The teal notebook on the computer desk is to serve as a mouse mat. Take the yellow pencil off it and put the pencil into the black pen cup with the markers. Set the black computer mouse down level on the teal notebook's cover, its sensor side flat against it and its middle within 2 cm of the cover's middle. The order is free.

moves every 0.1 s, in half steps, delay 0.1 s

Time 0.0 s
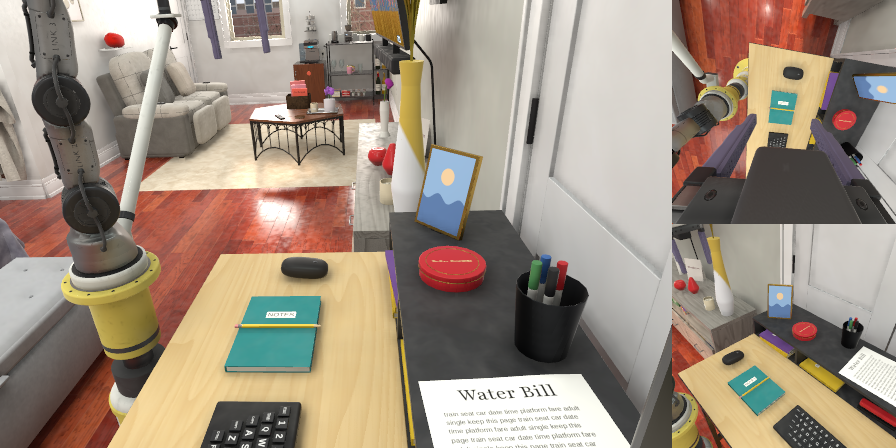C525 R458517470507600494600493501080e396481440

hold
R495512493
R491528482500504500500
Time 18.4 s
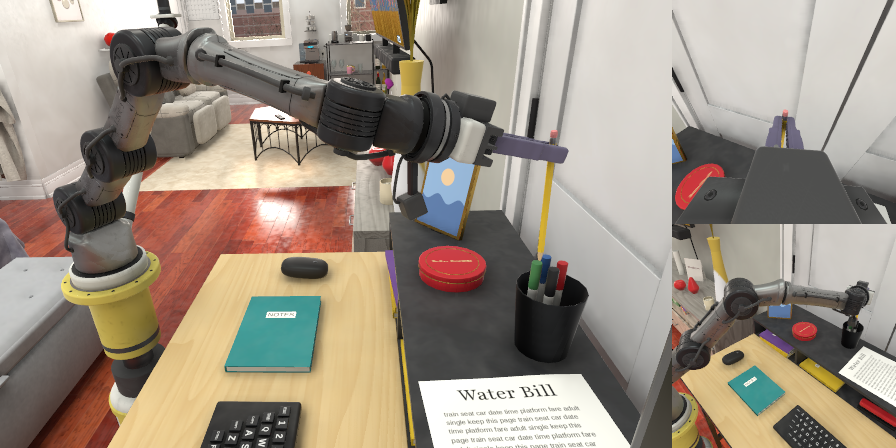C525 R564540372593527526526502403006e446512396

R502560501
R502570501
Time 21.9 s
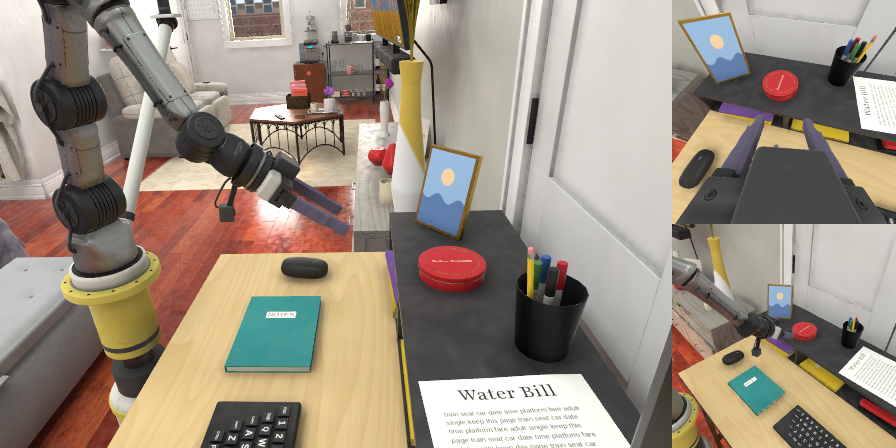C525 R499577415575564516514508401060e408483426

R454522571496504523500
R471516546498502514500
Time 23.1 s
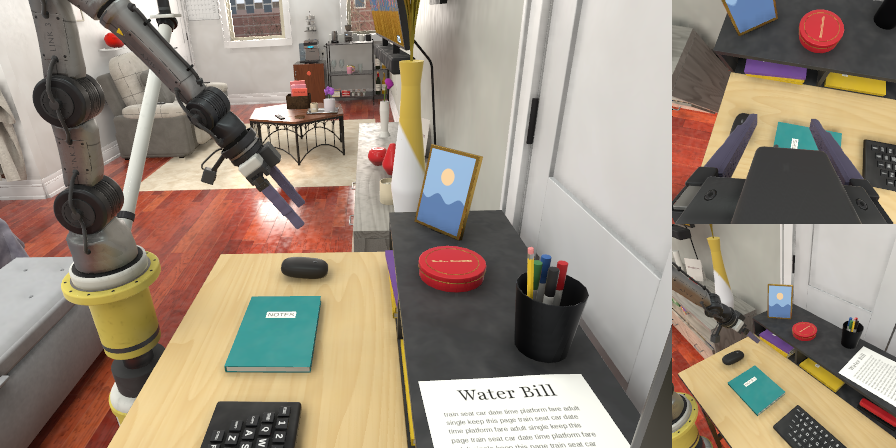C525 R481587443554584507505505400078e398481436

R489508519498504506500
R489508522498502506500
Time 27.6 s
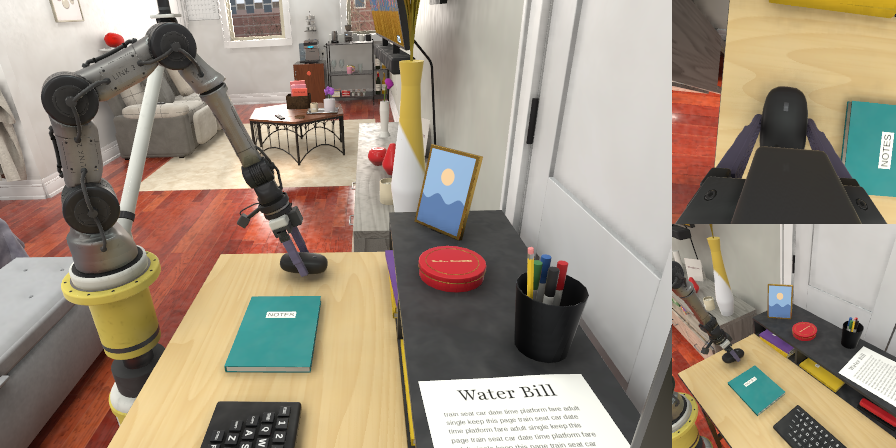C525 R478634475534594499496500400062e429511460

R485456425
R482472412
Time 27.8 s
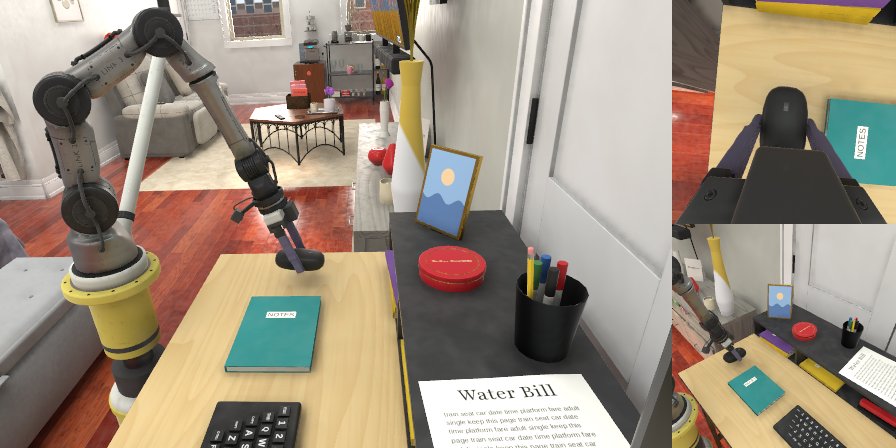C525 R477628467534594499496501400062e426505455

R482482406
R482490406
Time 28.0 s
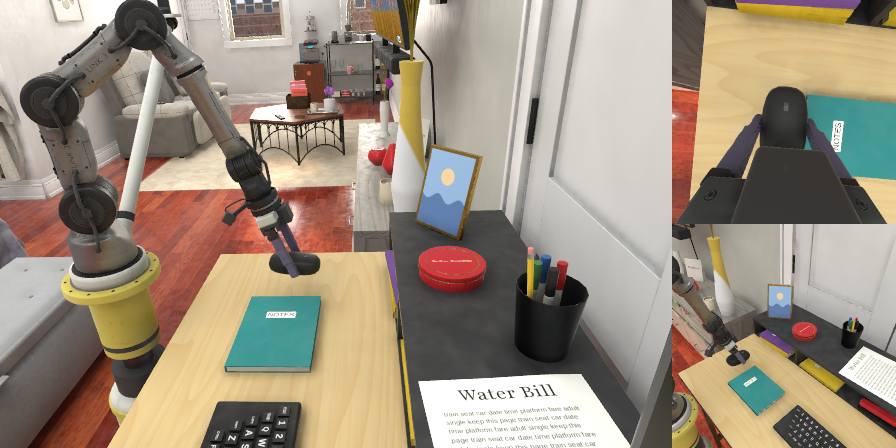C525 R475625457534594499496501400062e423501449

R482498406
R482502406
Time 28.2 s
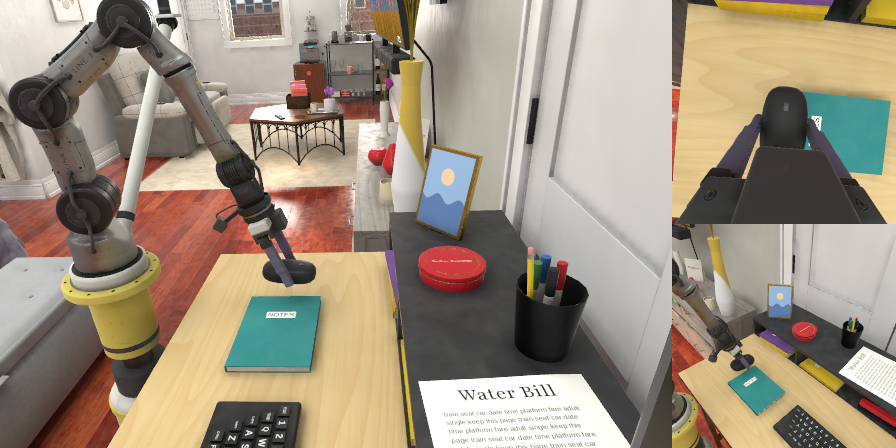C525 R473624447534594499496501400062e420500442

R482506409
R483510415
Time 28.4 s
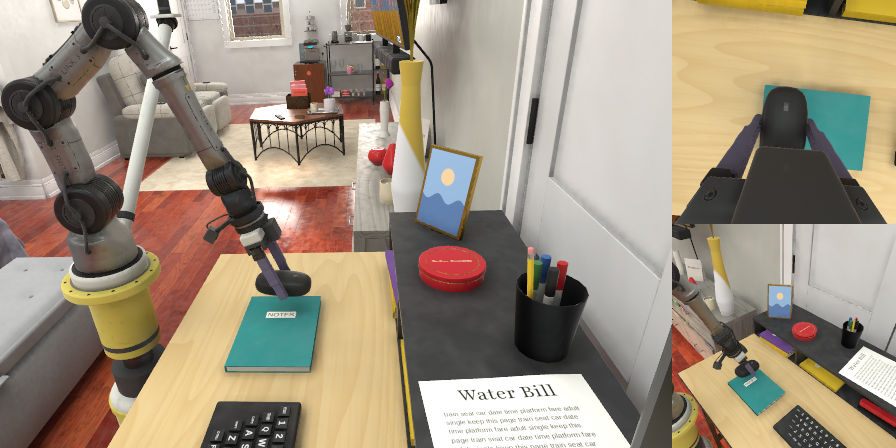C525 R471625436534594499496501400062e418500437

R487512434
R492512457
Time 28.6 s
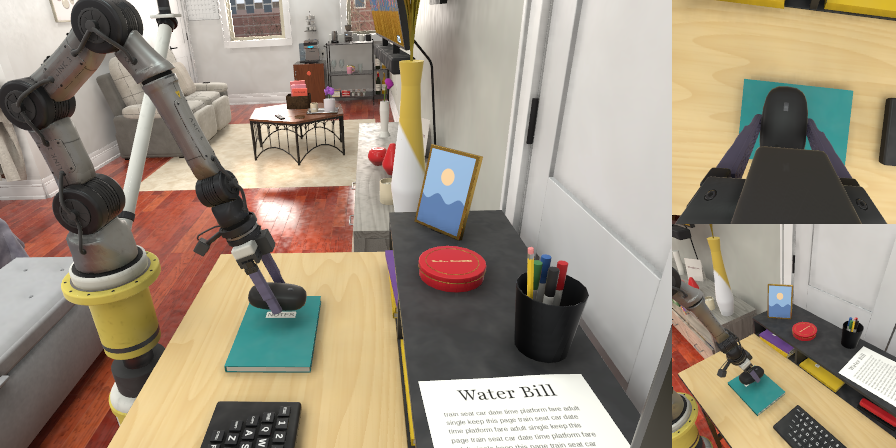C525 R469626427534594499496501400062e417501432

R495506478
hold
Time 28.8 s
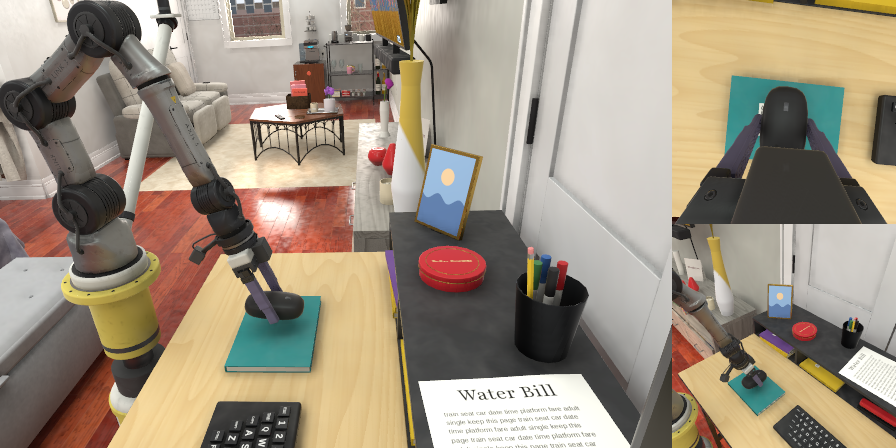C525 R468627423534594499496500400062e417502430

hold
hold
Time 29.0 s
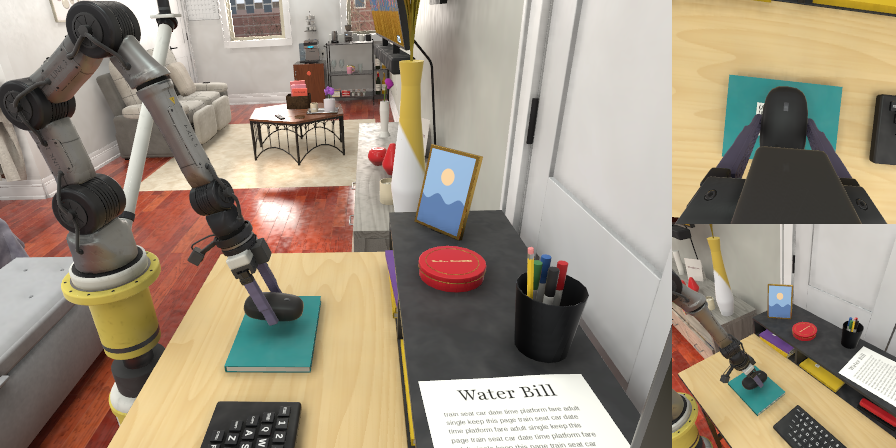C525 R468627423534594499496500400062e417502430

R502512501
R502524501
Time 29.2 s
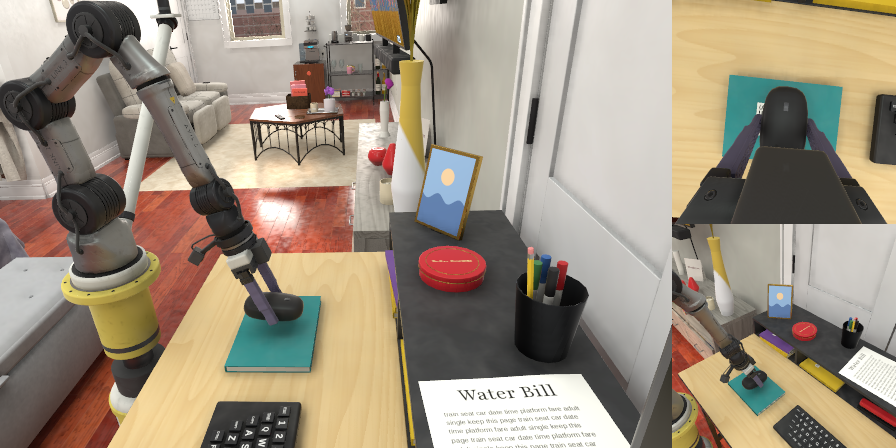C525 R468628423534594499496500400062e417502430

R500528500
R500526500
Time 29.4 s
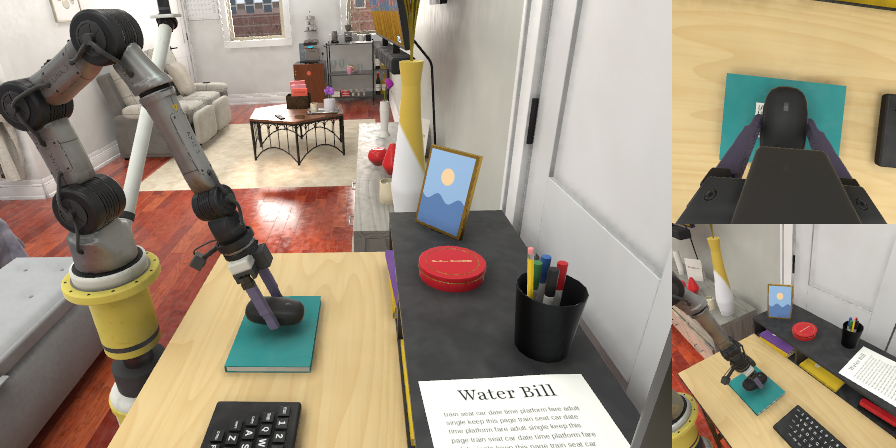C525 R469631423534594499496500400062e417505430

R500522500
R500516500
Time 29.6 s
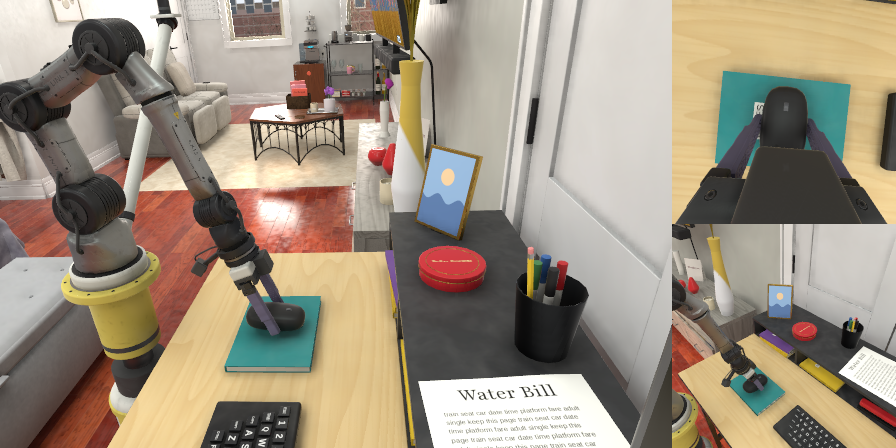C525 R469634423534594499496500400062e417508430

R500508500
hold
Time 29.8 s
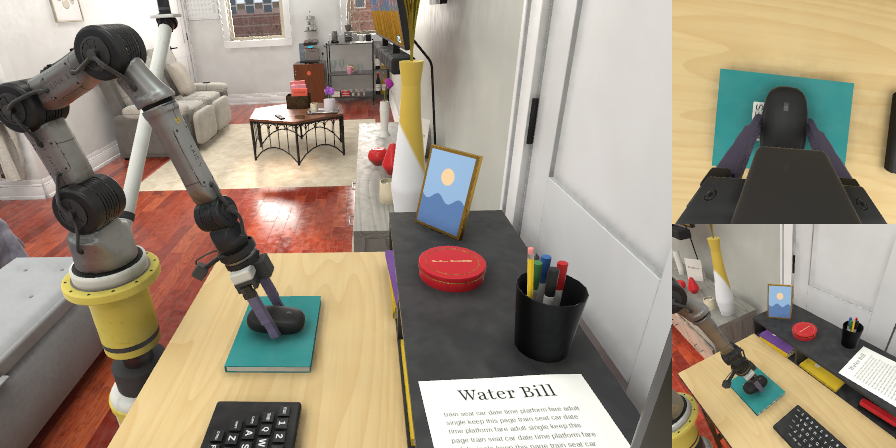C525 R469635423534594499496500400062e417510430

hold
R499500502500500500518
hold
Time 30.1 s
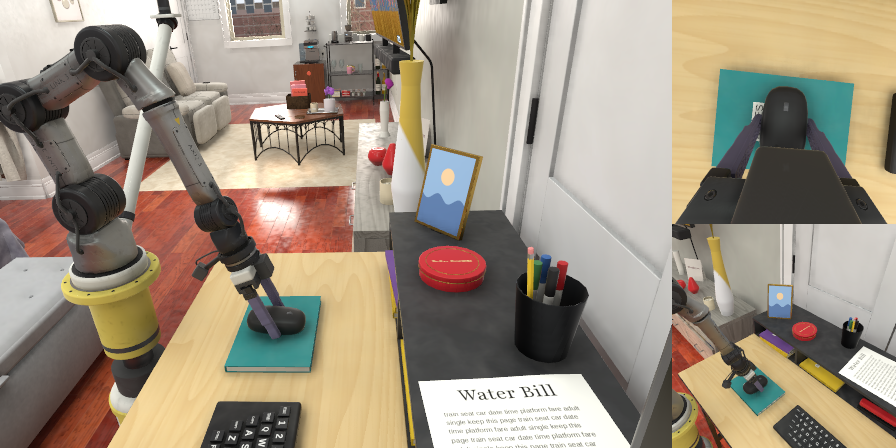C525 R469635423534594499496500400062e417510430

hold
hold
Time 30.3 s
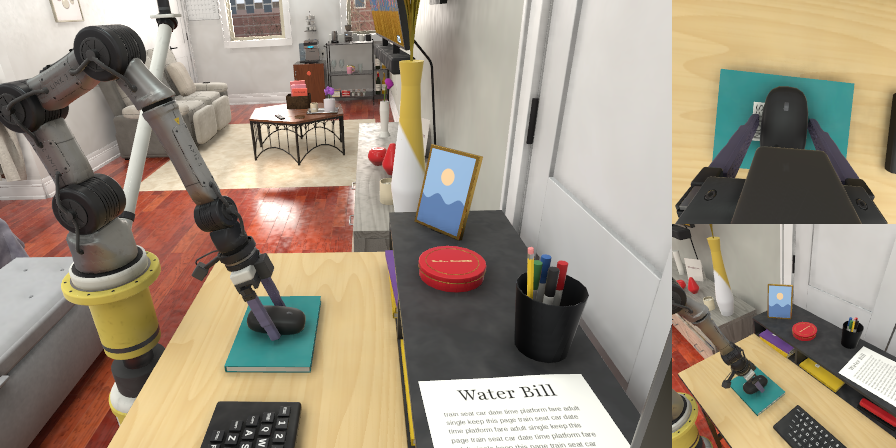C525 R469635423534594499496500400079e417510430

hold
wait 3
Re492504501
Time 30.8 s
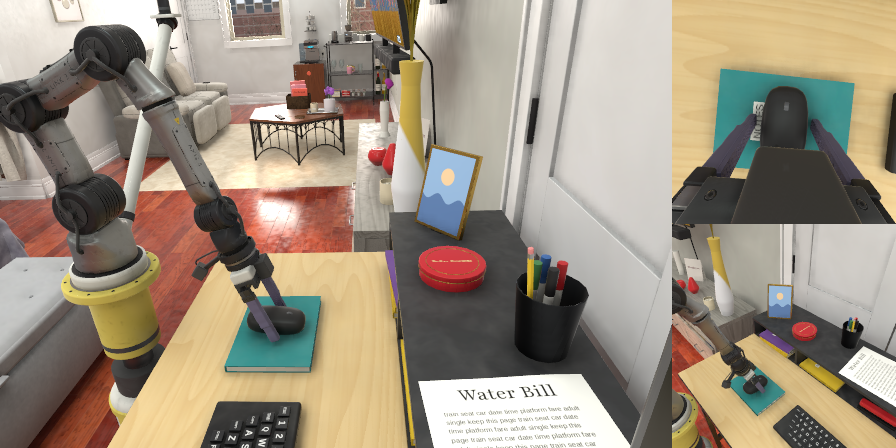C525 R469635423534594499496500400080e417510430

hold
R501500498
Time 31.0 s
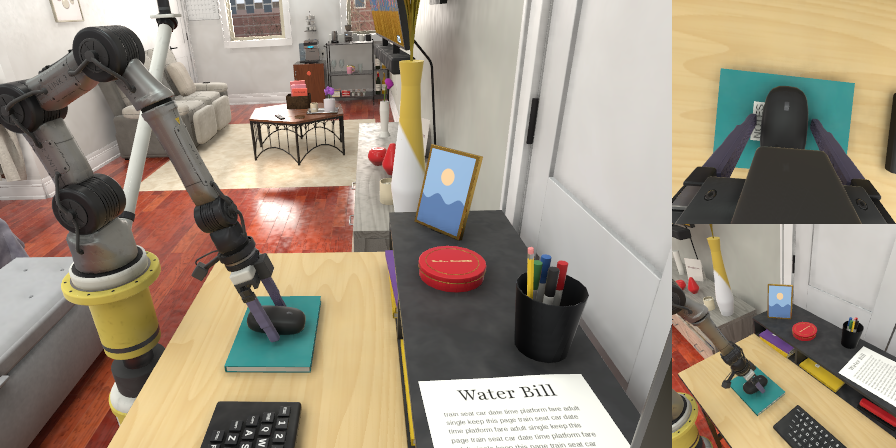C525 R468635424534594499496500400080e416510430

Re493504502
hold
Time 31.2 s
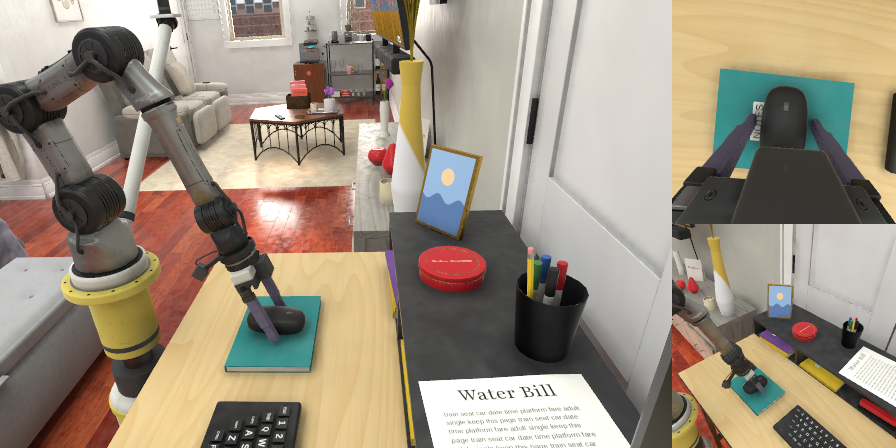C525 R469635423534594499496500400080e416511430

R500496500
R493480502
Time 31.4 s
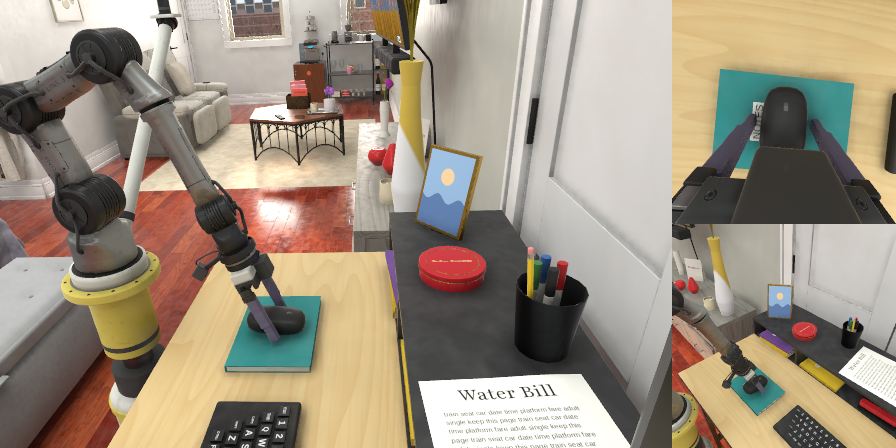C525 R469635423534594499496500400080e415511430

R486462501
R482440500
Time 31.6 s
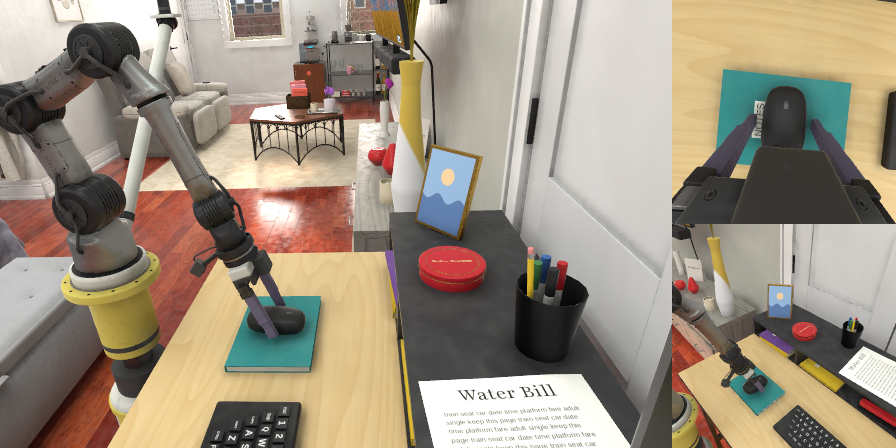C525 R468632424534594499496500400080e414509430

R479422500e471428504
R480422502e469428505
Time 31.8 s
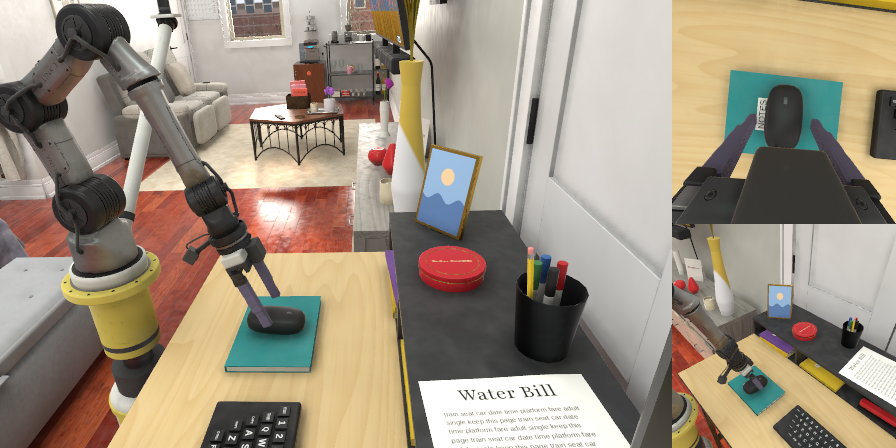C525 R465625424534594499496500400080e412503430

R484428500e475434505
R487436500e476442503
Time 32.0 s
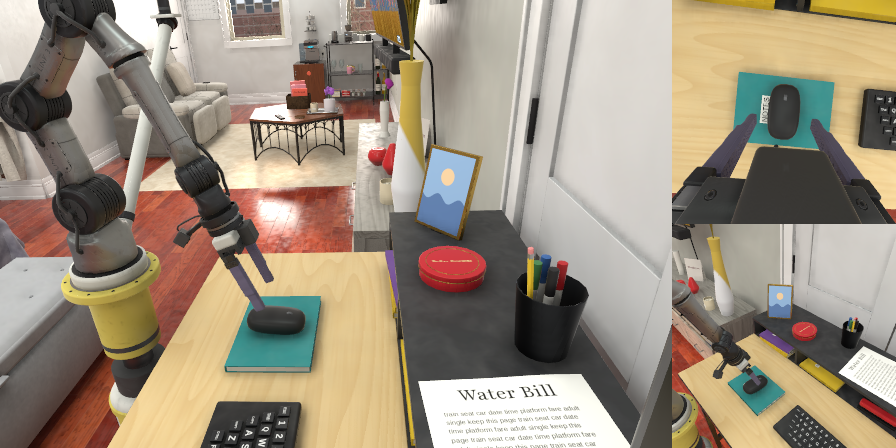C525 R463616424534594499496500400080e408495431

R489442501e473452504
R492448501
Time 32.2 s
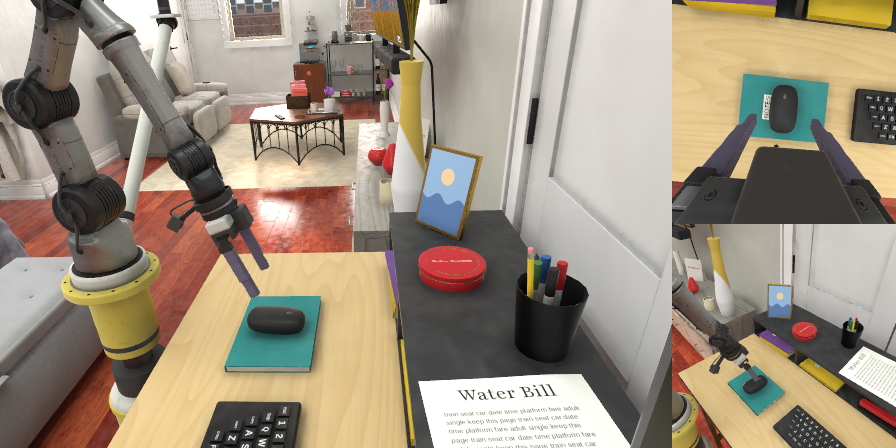C525 R462609424534594499496500400080e405488432

R496466499
R498488499
